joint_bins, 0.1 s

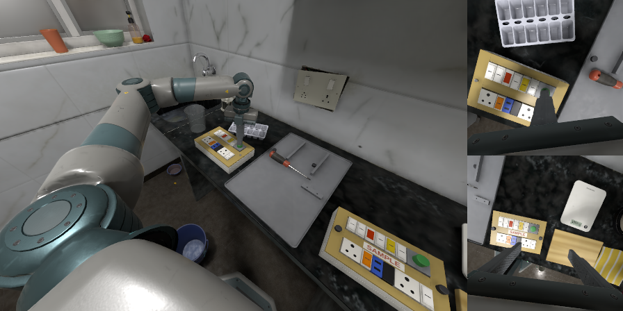R joints 107 69 -80 123 -71 108 -122, 438 -381 1089, 0 0 -100, -2 -100 0, 122. L joints 88 52 -87 101 -91 92 -113, 602 326 923, 1 1 -100, 30 -95 -1, 0. Torso joints 664. Base. Camera 115 42 1392, 59 39 -70, 55 -84 0

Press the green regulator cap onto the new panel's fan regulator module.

126 119 127 129 126 122 152 163 132 128 130 129 131 133 129 1 128 128 128 128
